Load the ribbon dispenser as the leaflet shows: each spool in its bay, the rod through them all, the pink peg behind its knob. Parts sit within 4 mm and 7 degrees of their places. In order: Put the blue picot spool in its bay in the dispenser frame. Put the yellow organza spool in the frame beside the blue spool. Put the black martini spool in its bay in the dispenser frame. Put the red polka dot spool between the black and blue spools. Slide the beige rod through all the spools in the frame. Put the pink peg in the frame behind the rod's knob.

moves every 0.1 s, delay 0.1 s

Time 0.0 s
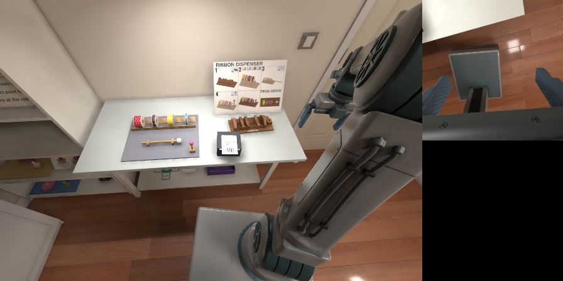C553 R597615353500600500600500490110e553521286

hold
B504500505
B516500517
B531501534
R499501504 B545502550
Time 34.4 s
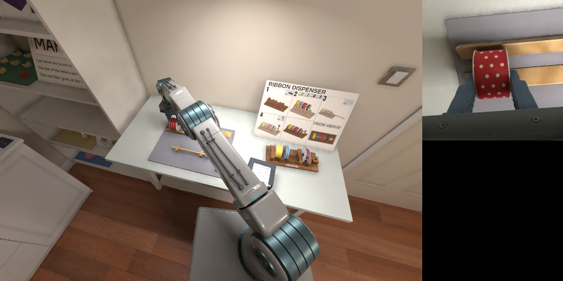C553 R452676415500600500597500475041e492593340

R503452499
R512452496
R523459492
R536474487500499500500
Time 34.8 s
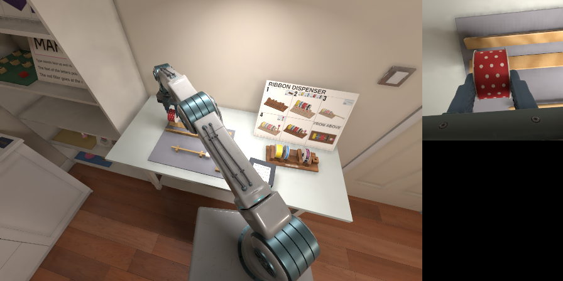C553 R454658414500600500597500475041e494582338

R546489483e517451482
R551498481
R552500481
R553500482
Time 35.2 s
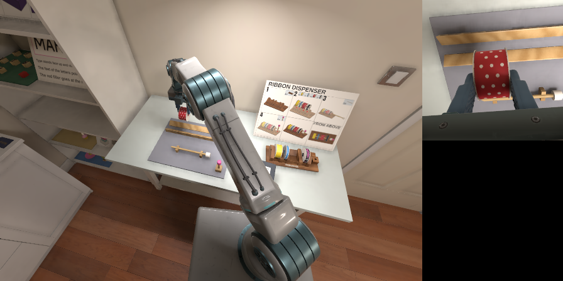C553 R471651408500600500597501476041e501562331

R552500482499499500500
R552501481
R552501481500499499500
R552500482
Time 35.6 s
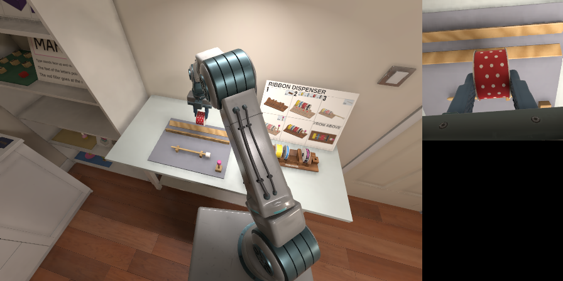C553 R493652400499600500597501477041e512549326

R551500482
R552501482
R552501481500499500500
R552501481
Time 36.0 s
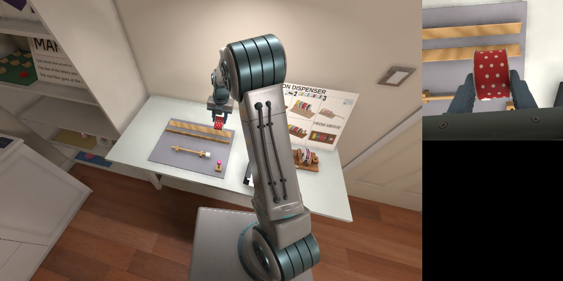C553 R515652393500600500597500477041e522541322

R552501482499499500500
R552500482
R552500482
R551501481
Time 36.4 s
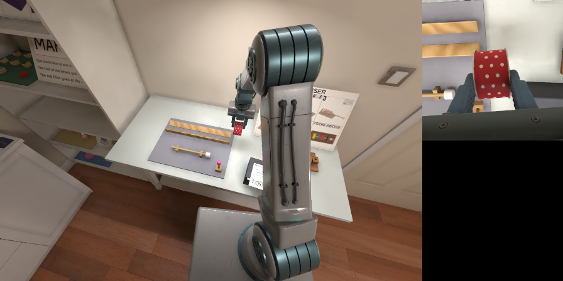C553 R540653384499600500598500479041e535535318

R551501481500499500500
R552501482
R552500482
R552501482500500499500e519498496
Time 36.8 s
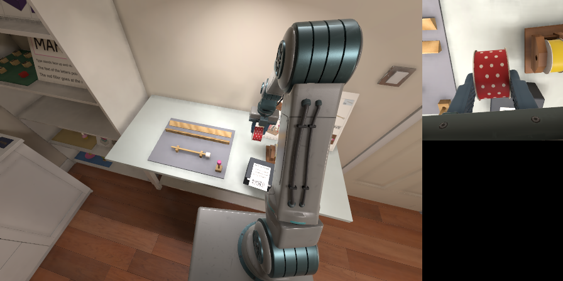C553 R559653377499600500598501480041e543533316

R552501482500499499500e519499497
R552501481
R552501481
R551501482
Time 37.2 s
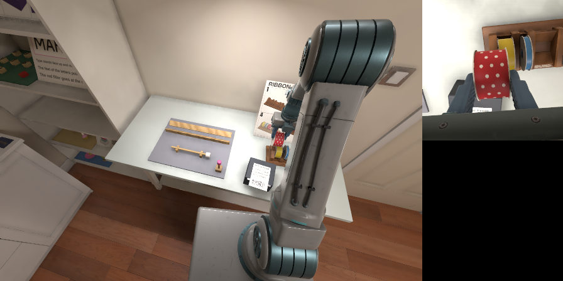C553 R581654369500600500598500481041e552533314

R548501483500499500500
R538500486
R527500490
R513500496
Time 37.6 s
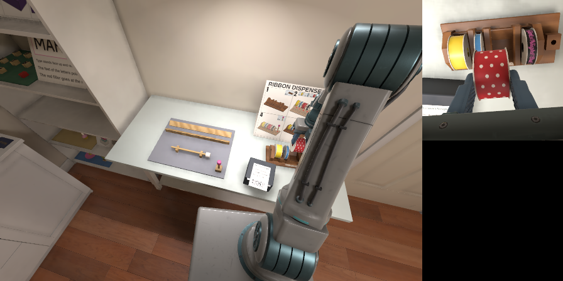C553 R602654362499600500598501481041e563534313

R504500499
hold
hold
R501508506
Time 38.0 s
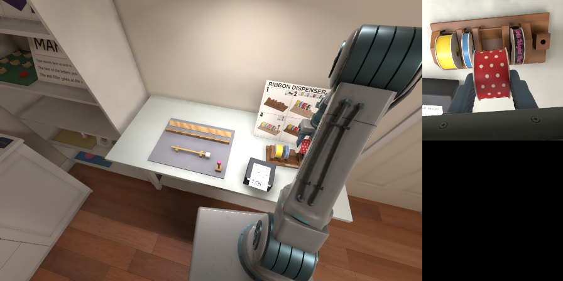C553 R604654361500600500598500482041e564534313

R502517511
R503527510
R502532505500500499500
R500530501
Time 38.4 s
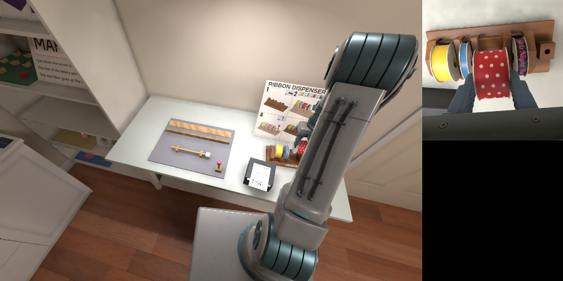C553 R605664365500600499598500481041e567540320

R499526501
R500522500
R500518499
R500510500
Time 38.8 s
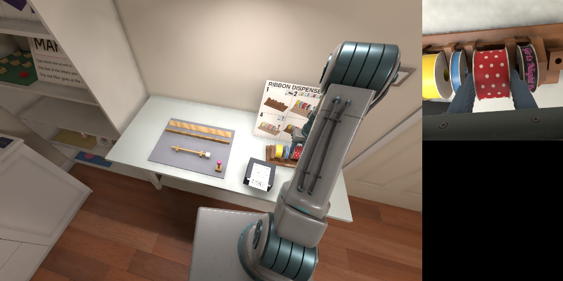C553 R605673365500600499598500482041e569544324

R500503500
hold
R500500500
R500500500500500500510
R500500500500500500506
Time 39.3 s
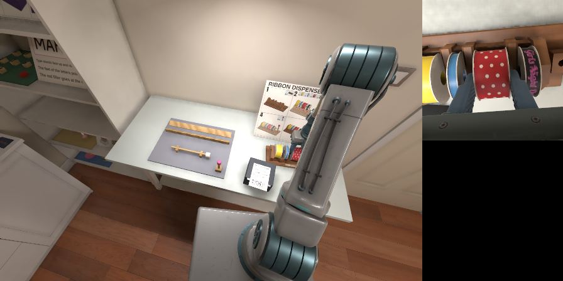C553 R605675365500600500598500482041e570546325

hold
hold
R500498500
R500489500
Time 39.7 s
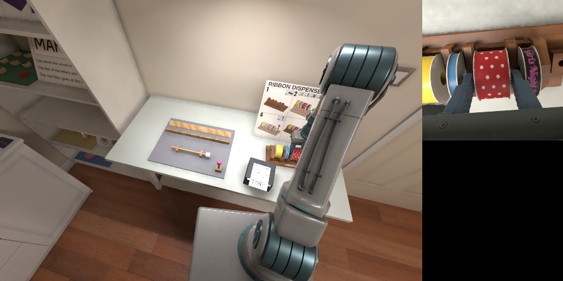C553 R605675365500600500598500482047e570546325

R499477500
R496465500500498500500
R491460500500496500500
R478471500500491500500
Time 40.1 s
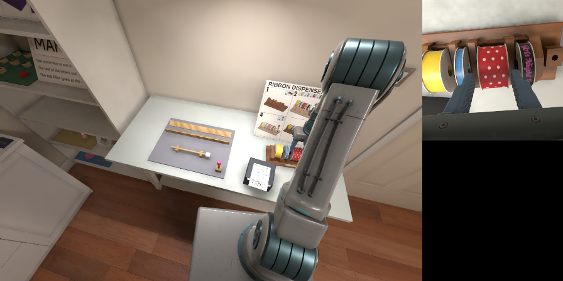C553 R604664365500600500599500483047e565538318

R465487500500486500500
R456498501499482500500
R454500501499481500500
R453501501500481500500
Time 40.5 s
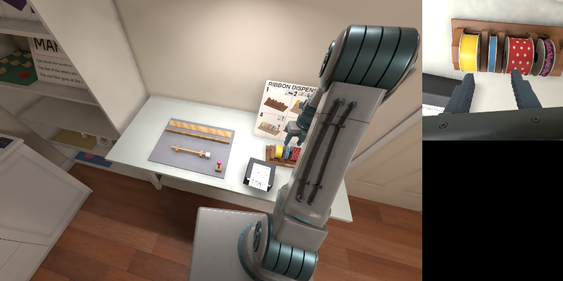C553 R591659365501600500600499501047e560535315

R453502500500481501500
R452502500500481501500
R452502501500481500500
R453502501500481500500
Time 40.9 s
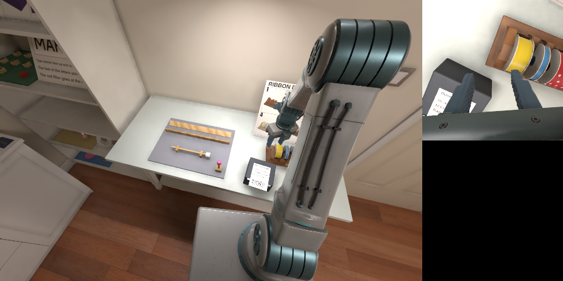C553 R571659365500600499596500529047e553532313

R453502500500480500500e481499499
R453502501500480500500e480499500
R453502501500481500500
R453502501500481501500
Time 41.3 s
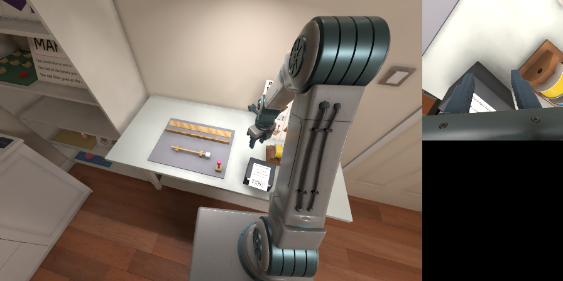C553 R551660365501600500583499555047e545531312

R453502500500481501500
R453501500500481500500
R452501501500481500500
R452502501500481500500
